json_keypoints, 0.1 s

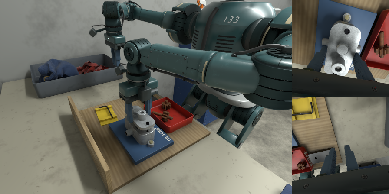R 386 -274 185, 0 -1 -100, 1 -100 1, 20. L 446 23 104, 0 1 -100, -100 -1 0, 58. Base. Camera 667 398 432, -47 -72 -51, -84 54 1
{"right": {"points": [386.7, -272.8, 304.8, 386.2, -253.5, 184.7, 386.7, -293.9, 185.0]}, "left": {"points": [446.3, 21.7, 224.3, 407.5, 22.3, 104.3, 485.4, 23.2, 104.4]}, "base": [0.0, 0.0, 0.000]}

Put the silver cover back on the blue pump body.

{"right": {"points": [386.5, -272.8, 304.9, 386.1, -253.5, 184.8, 386.5, -293.9, 185.0]}, "left": {"points": [446.5, 21.8, 219.3, 412.7, 22.3, 99.3, 480.5, 23.1, 99.4]}, "base": [-0.2, 0.1, 0.000]}
